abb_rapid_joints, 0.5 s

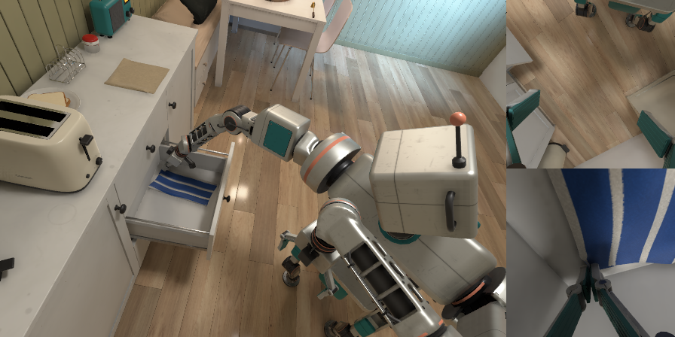R joints -60 105 27 52 23 9 127, 466 -934 371, 30 -39 -87, 79 61 0, 2. L joints 165 0 -86 99 -98 109 -114, 489 -79 835, 0 0 -100, 0 100 0, 144. Torso joints 18. Camera 878 -5 1572, -51 -43 -75, -77 61 17
T_ROB_R: MoveAbsJ [-60.5,105.4,27.0,51.5,23.2,8.7,127.4], vmax, fine, tool0;
T_ROB_R: g_MoveTo 1.7;
T_ROB_L: MoveAbsJ [164.7,-0.2,-85.7,99.3,-97.6,108.7,-114.5], vmax, fine, tool0;
T_ROB_L: g_MoveTo 144.0;
Set_torso [18.5];

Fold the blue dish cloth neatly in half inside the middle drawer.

T_ROB_R: MoveAbsJ [-45.8,106.4,12.5,55.9,21.1,7.3,132.4], vmax, fine, tool0;
T_ROB_R: g_MoveTo 0.4;
